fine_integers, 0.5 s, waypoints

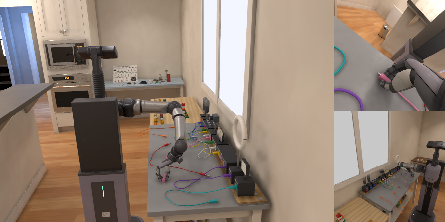R -244 -350 814, -18 2 -98, 12 99 0, 13, tips 13 26 105, 18 51 105, 4 52 105, -11 51 102. Base. Camera -1510 -333 1582, 96 -4 -29, -5 -100 -4
-24385,-35000,81351,-1748,-29495,-119,1291,1304,2594,10453,1796,5129,10536,362,5160,10475,-1089,5146,10206,0,0,0

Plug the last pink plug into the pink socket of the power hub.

-24340,-35129,83117,-1686,-29509,-104,0,1539,5064,9423,1659,3703,9957,360,4533,10210,-1089,4634,10207,7,-14,1
